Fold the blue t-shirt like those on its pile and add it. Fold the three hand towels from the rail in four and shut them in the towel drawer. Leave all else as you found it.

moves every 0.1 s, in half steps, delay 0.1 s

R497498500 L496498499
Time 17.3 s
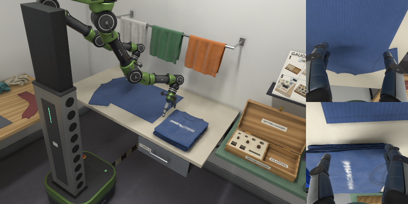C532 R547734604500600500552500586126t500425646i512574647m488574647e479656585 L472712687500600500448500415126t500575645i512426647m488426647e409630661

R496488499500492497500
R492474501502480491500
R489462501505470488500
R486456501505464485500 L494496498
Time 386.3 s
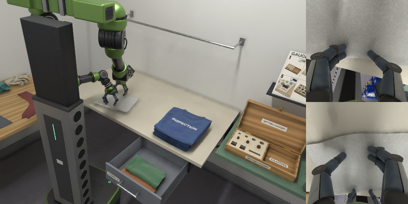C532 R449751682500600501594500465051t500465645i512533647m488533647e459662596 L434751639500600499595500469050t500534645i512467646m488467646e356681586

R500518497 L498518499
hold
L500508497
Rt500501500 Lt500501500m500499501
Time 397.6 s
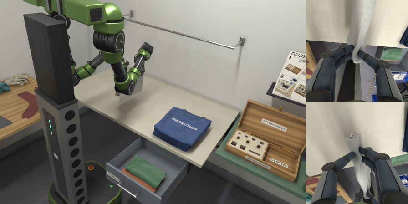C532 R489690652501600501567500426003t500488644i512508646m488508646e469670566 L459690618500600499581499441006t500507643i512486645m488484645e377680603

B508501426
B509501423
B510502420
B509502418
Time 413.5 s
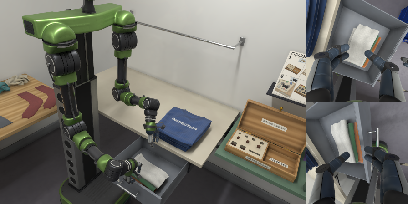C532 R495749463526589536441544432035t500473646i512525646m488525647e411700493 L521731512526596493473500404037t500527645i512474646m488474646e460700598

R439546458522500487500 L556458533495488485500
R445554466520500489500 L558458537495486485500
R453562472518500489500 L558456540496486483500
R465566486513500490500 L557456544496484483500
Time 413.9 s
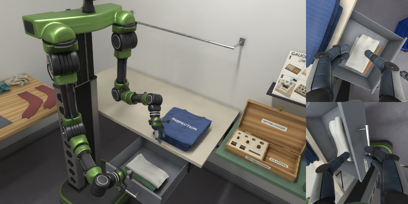C532 R485756457533582547445557439035t500473646i512525646m488525647e411700490 L531724517534594492479499402037t500527645i512474646m488474646e460700598

R477566496512500492500 L555456547496486483500
R489556506 L546462542497486485500
R498544511 L535470536498490487500
R502528513 L522482524
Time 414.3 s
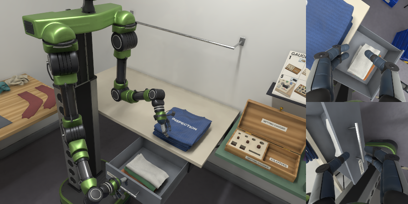C532 R481766455537577553448564443035t500473646i512525646m488525647e413699484 L540717523542590493487498401037t500527645i512474646m488474646e459700598

hold
hold
L500498503
L499498502
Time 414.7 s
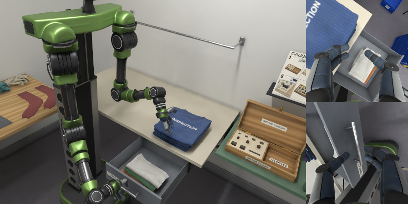C532 R481770456537576553448564443035t500473646i512525646m488525647e414699484 L543715526545589493489498401037t500527645i512474646m488474646e458700598

hold
R499500502
R503508505
R506516511
R510524516
R510526519
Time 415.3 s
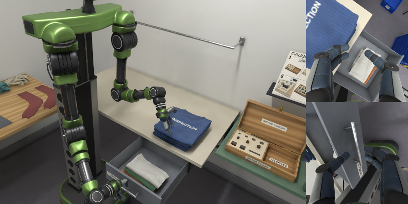C532 R482771457537576553448564443035t500473646i512525646m488525647e414699483 L543715526545589493489498401037t500527645i512474646m488474646e458700598

R510528519
R510528519
R511528518
R511526518
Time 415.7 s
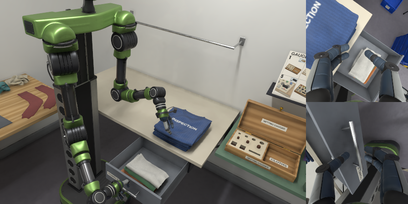C532 R484776460537576553448564443035t500473646i512525646m488525647e415699483 L543715526545589493489498401037t500527645i512474646m488474646e458700598

R508518515
hold
hold
R499500502
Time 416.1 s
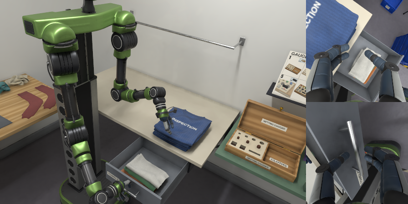C532 R485779462537576553448564443035t500473646i512525646m488525647e417698482 L543715526545589493489498401037t500527645i512474646m488474646e458700598

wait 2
Rt500504500i500496500m500496500
Rt500505500m500495500
Rt500505500i500496500m500495500
Rt500505500i500496500m500495500
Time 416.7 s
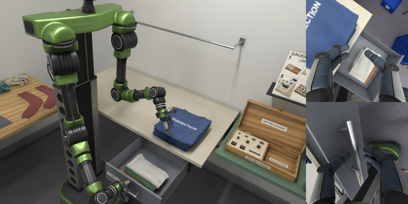C532 R485779462537577553448564443028t500477646i512522646m488522647e417698482 L543715526545589493489498401037t500527645i512474646m488474646e458700598

Rt500505500i500496500m500495500
Rt500505500i500496500m500495500
Rt500505500i500496500m500495500
Rt500505500i500496500m500495500
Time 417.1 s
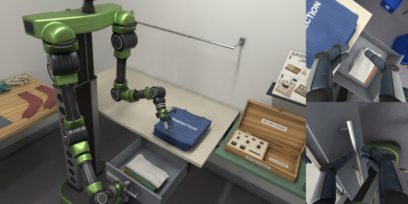C532 R485779462537577553448564443018t500483646i512518646m488516647e417698482 L543715526545589493489498401037t500527645i512474646m488474646e458700598

Rt500505500i500496500m500495500
Rt500505500i500496500m500494500
Rt500501500i500495500m500500499
Rm500500499
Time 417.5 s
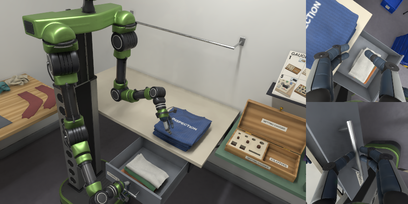C532 R485779462537576553448564443009t500487646i512514646m488513648e417698482 L543715526545589493489498401037t500527645i512474646m488474646e458700598

Ri500495500
Rt500502499i500499500m500498499
Rt500510495i500494497m500492497
Rt500519491i500488494m500485494
Rt500523488i500483492m500481492
hold
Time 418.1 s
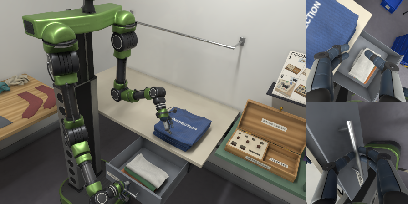C532 R485779462537577553448564443006t500489645i512510646m488513646e417698482 L543715526545589493489498401037t500527645i512474646m488474646e458700598

hold
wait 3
R505496507
R508496515
R514496523
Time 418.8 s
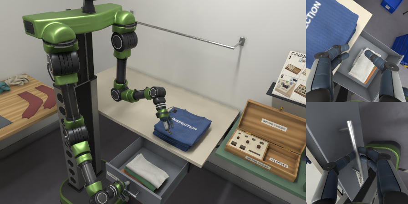C532 R486780463537577553448564443003t500491644i512510646m488512646e417698482 L543715526545589493489498401037t500527645i512474646m488474646e458700598

R518496528t500516492i500482491m500481491
R521494531t500510495i500482491m500481491
R522490535t500505498
R526490541t500507496i500486494m500485494
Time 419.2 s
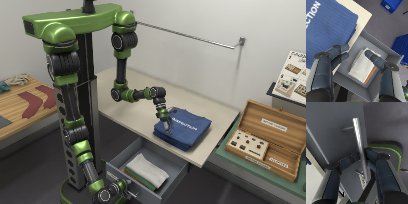C532 R488780467537576553448564443000t500503639i512507645m488508645e417699484 L543715526545589493489498401037t500527645i512474646m488474646e458700598

R529490543t500508496
R529490546
R530490547m500484493
R532490549i500485493
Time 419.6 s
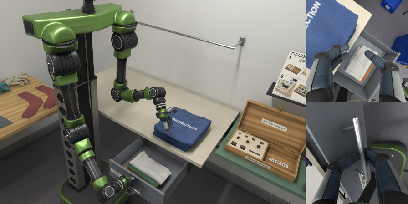C532 R493780473537576553448564443000t500504639i512507645m488509645e416699486 L543715526545589493489498401037t500527645i512474646m488474646e458700598

R532492551t500508496
R534492553
R534490553
R534490556t500508495i500484493m500483493
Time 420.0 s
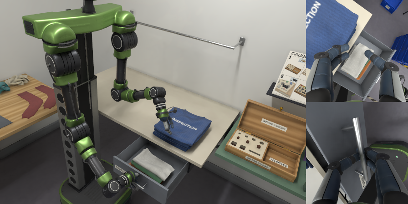C532 R498780481537576553448564443000t500504639i512507645m488509645e416700489 L543715526545589493489498401037t500527645i512474646m488474646e458700598

R534492556
R535492557
R535492557
R535490557m500483492
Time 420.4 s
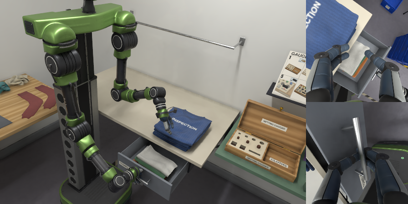C532 R504780489537576553448564443000t500504639i512507645m488508646e416700491 L543715526545589493489498401037t500527645i512474646m488474646e458700598

R535490557
R535490557
R535490557
R535492557
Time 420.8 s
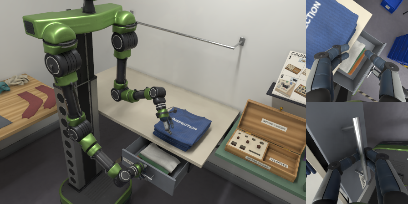C532 R510780498537576553448564443000t500504639i512507645m488508646e417700493 L543715526545589493489498401037t500527645i512474646m488474646e458700598

R534492556
R532490554
R532490554
R531490553
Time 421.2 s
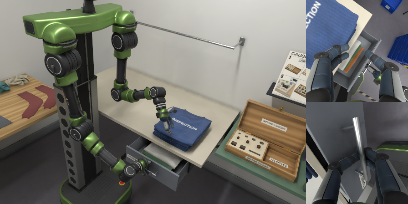C532 R515780506537576553448564443000t500504639i512507645m488508646e419699493 L543715526545589493489498401037t500527645i512474646m488474646e458700598

R531490550
R529490549
R528490548
R526490546
